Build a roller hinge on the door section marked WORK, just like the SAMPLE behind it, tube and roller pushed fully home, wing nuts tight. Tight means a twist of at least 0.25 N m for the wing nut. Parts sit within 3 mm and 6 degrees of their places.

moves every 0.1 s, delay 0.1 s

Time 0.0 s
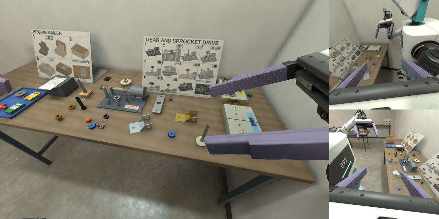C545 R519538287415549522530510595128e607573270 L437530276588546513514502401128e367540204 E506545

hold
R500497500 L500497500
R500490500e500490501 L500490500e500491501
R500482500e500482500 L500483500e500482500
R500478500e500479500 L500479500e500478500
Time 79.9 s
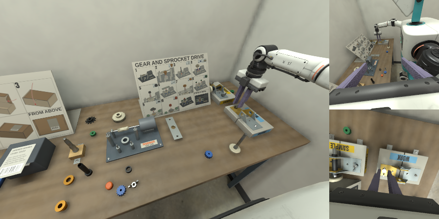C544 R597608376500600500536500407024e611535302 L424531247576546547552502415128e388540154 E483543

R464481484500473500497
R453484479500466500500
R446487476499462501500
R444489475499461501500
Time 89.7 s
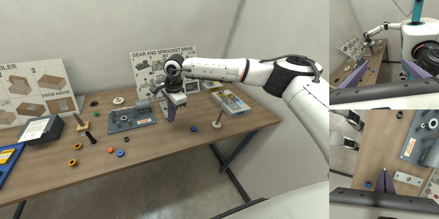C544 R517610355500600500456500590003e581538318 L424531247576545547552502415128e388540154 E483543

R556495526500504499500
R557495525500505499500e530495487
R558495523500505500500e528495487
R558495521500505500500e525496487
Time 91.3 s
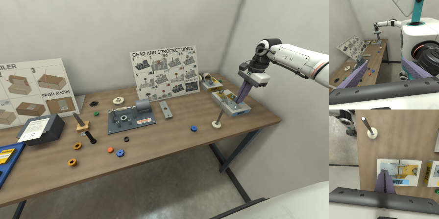C544 R600605378500600500480500598003e609537304 L424531247576545547552502415128e388540154 E483543

hold
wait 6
R499501500
R499503500
R500504500
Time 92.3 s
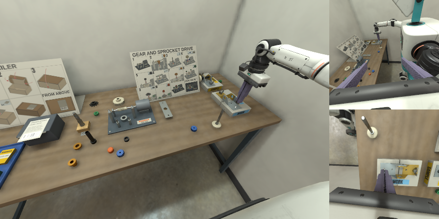C544 R600606378500600500480500598003e609537304 L424531247576546547552502415128e388540154 E483543

R500505500
R500505499
R500505499
R500505500
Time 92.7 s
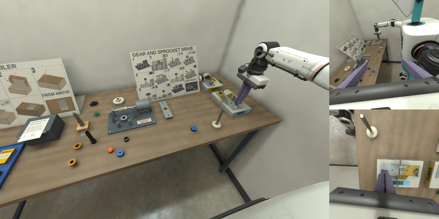C544 R600608378500600500480500598003e609538303 L424531247576546547552502415128e388540154 E483543

R499504500
R499504500
R500504500
R501504500
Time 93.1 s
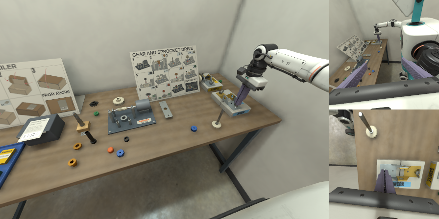C544 R600610378500600500480500598003e609538304 L424531247576545547552502415128e388540154 E483543

R500504500
R500505500
R499503500
hold
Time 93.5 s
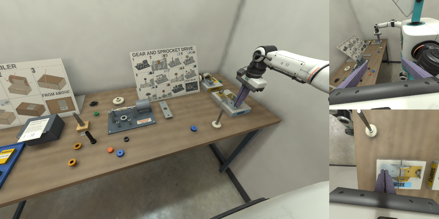C544 R600611378500600501480499598003e609539304 L424531247576545547552502415128e388540154 E483543

hold
R499502500500523500500
R499502500500545500500
R499502500500552500500e500497501
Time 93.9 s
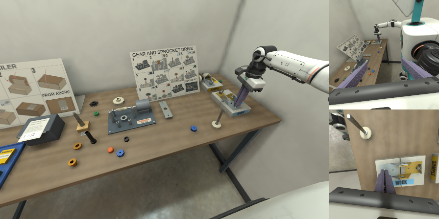C544 R600611379500600500514499599003e609539304 L424531247576545547552502415128e388540154 E483543

R499502500500553500500
R499502500500553500500
R499502501500553500500
R499502501500553500500
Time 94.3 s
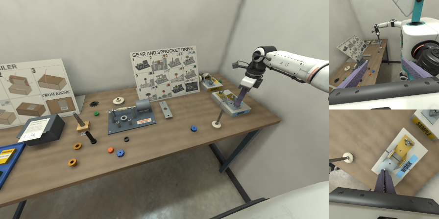C544 R600611379500600500581500558003e608538304 L424531247576545547552502415128e388540154 E483543

R500502501500553500500
R500502501500553500500
R500502501500553500500
R500502501500553500500
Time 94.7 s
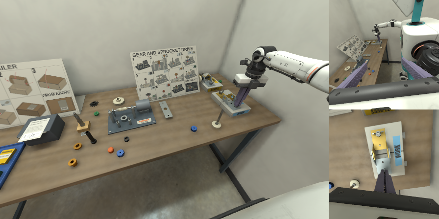C544 R600611379500600500598500481003e608539304 L424531247576545547552502415128e388540154 E483543

R500502501500553500500
R500502501500553500500e500497501
R501502501500553499500
R501502500500553499500
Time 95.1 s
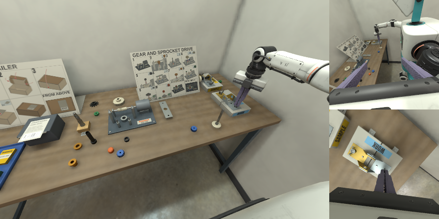C544 R600612379500600500554500416003e608538304 L424531247576545547552502415128e389540154 E483543

R501502500500553500500
R501502500500553500500
R501502500500553499500
R501502500500552499500
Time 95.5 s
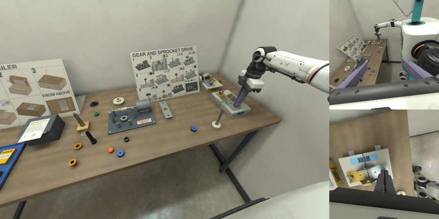C544 R600612379500600500476500403003e608539304 L424531247576545547552502415128e389540154 E483543

R501502500500549500540
R501502499500532500540
R501502499499514499540
R501502499499504500540
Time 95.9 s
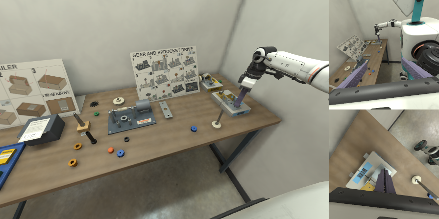C544 R600612378500600500433500426024e608539304 L424531247576545547552502415128e388540153 E483543

R500500501500501500522
hold
hold
R500500500
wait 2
R500500500500476500500
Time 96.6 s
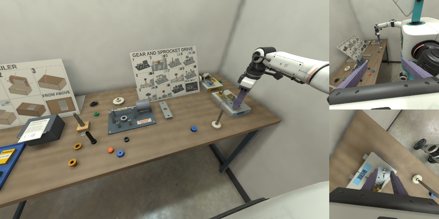C544 R600612378500600500432500427046e608539304 L424531247576545547552502415128e388540153 E483543

R500499500500452500500
R500499500500446500500e500497500 Le500500499
R500500500500445500500
R499499501500445501500
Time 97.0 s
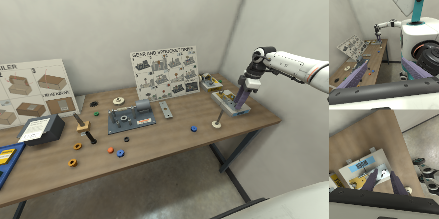C544 R600612378500600500493500400046e608538304 L424531247576546547552502415128e388540153 E483543

R500500500500445500500
R500500500500445500500
R500500500500445500500
R500500500500445500500
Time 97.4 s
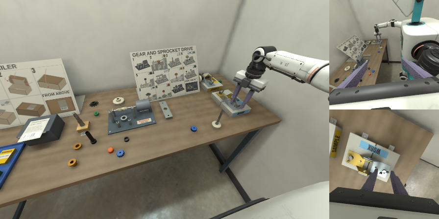C544 R600611378500600500571500429046e608539304 L424531247576546547552502415128e388540153 E483543

R500499500500445500500
R500499500500445500500
R500500500500445500500e501497501
R500500500499445500500
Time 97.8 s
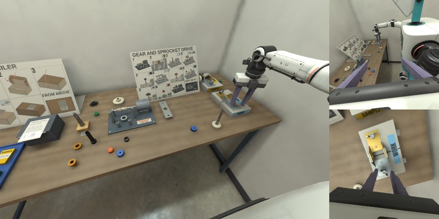C544 R600611378500600500598500517046e608538304 L424531247576546547552502415128e388540153 E483543

R500499500500445500500
R500500500500445500500
R501500500500446500500
R500500500499446500500
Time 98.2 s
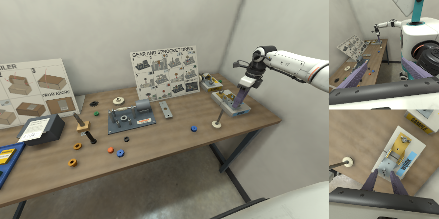C544 R600611378501600500561499579046e609539304 L424531247576545547552502415128e388540153 E483543

R500500500499445500500
R499500500500445501500
R500500500500445501500
R500500500500445500500
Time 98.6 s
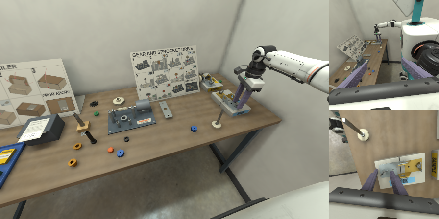C544 R600611378500600500470500595046e609539304 L424531247576545547552502415128e388540153 E483543

R500500500500449500460
R500501499500467500460
R500501499500486500460
R500500500499496500490
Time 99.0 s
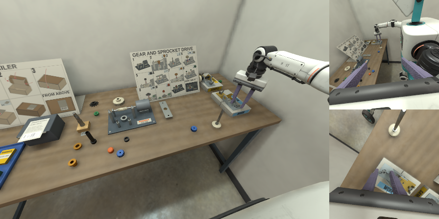C544 R600611378500600501427499569037e609539303 L424531247576545547552502415128e389540153 E483543

R500500500499500500490
R500500500500501500490
hold
hold
hold
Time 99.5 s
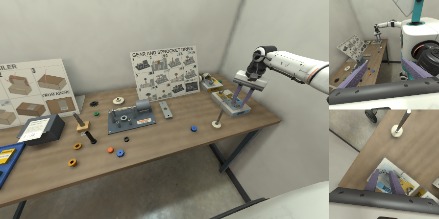C544 R600611378500600500427500568036e609539304 L424531247576546547552502415128e389540153 E483543

hold
R500500500500523499500e500496501
R500500500500547499500
R500500500500555500500
R500500500500555500500
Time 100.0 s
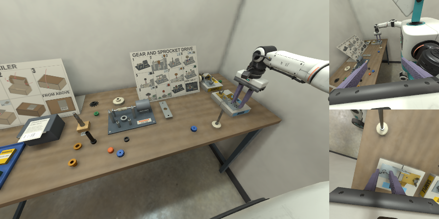C544 R600611378500600500475500597036e609539304 L424531247576546547552502415128e389540153 E483543

R500500500500555500500
R500500500500555500500
R500500500500555500500
R500500500500555500500
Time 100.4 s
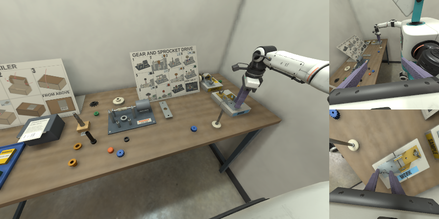C544 R600611378500600500565500576036e608539304 L424531247576546547552502415128e389540153 E483543

R500500500500555500500e500497501
R500500500500555500500
R500500500500555499500
R500500500500555499500
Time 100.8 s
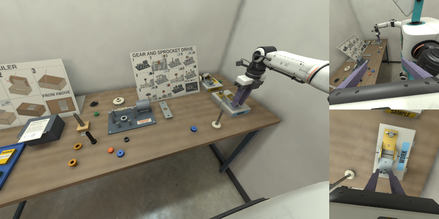C544 R600612378500600500599500512036e608539304 L424531247576545547552502415128e389540153 E483543

R500501500500555500500
R500501500500555499500
R500501500500555499500
R500500500500555500500
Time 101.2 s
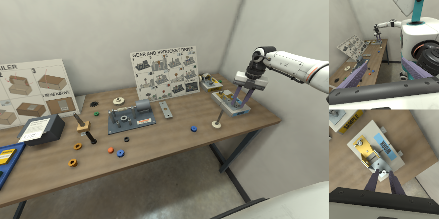C544 R600612378500600500575500434036e608539304 L424531247576545547552502415128e389540153 E483543

R500500500500555500500e500497500 Le500500499
R500501500500555499500
R500501500500555500500
R500501500500555500500
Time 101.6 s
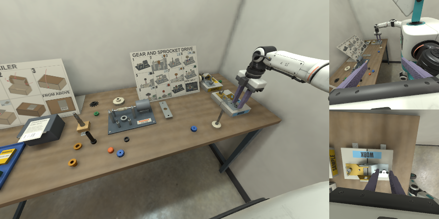C544 R600612378500600500489500401036e608538304 L424531247576545547552502415128e389540153 E483543

R500501500500555500500
R500501500500552500510
R500500500500534500500
R500500500500513500500
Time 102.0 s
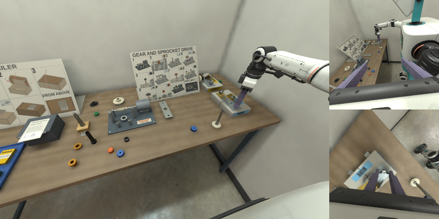C544 R600612378500600500434500425036e608538304 L424531247576546547552502415128e389540153 E483543

R500500500500503500500
hold
hold
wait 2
R500500500500477500500
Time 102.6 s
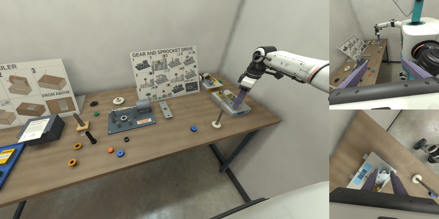C544 R600612378500600500432500427046e608538304 L424531247576546547552502415128e389540153 E483543

R500500500500453500500
R500500500500445500500
R500500500500445500500e500498501
R500500500500445500500 Le499503501
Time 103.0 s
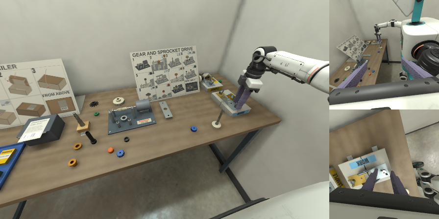C544 R600612378500600500504500400046e608539304 L424531247576545547552502415128e389540153 E483543

R500500500500445500500
R500500500500445500500
R500500500500445500500
R500500500500445500500
